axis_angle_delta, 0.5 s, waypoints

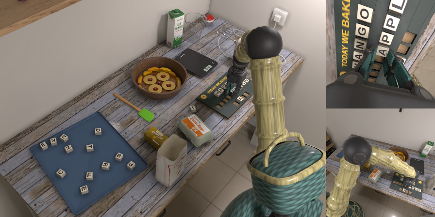R 434 -735 44, 1 1 -100, -98 17 0, 27. Base. Camera 147 506 1217, 33 -59 -74, -85 -52 4

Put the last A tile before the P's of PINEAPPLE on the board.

position: 0.0 0.0 -0.6; gripper: 0.0
base: 0.0 0.0 0.0
